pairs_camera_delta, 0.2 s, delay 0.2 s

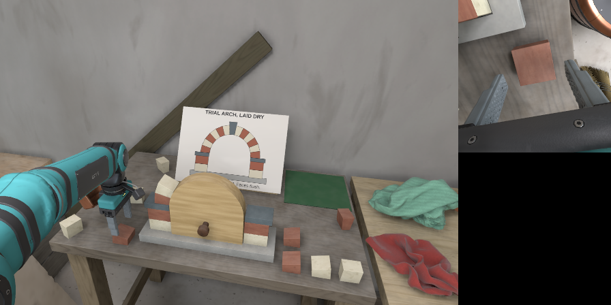R -323 210 921, -2 88 48, -19 47 -86, 70. Base. Camera 696, 2 -88 -48

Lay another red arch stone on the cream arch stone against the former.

position x=-1 y=+34 z=+19 rotation rx=+0.0 ry=+0.0 rz=+0.1
